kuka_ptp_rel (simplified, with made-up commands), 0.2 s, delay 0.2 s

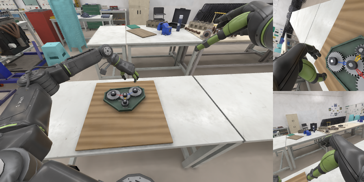R joints 97 38 -53 126 46 -92 108, 478 -68 480, 57 58 -58, 82 -41 39, 96, tips 15 -12 123, 21 106 124, 4 106 125, -13 107 122, -28 104 102. L joints 83 50 -78 76 110 -62 -72, 594 239 162, 34 2 -94, -8 100 -1, 53, tips 15 -13 125, 24 -81 126, 6 -80 125, -10 -40 66, -21 -39 59. Torso joints 392. Base. Camera 102 26 565, 69 23 -69, 32 -95 0

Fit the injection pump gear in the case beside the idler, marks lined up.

R: PTP_REL {A1 -0.06, A2 0.04, A3 -0.01, A4 -0.05, A5 -0.02, A6 0.09, A7 -0.05}
L: PTP_REL {A1 -2.34, A2 7.06, A3 1.81, A4 4.23, A5 1.11, A6 1.16, A7 -2.64}
L: GRIP(52.5)
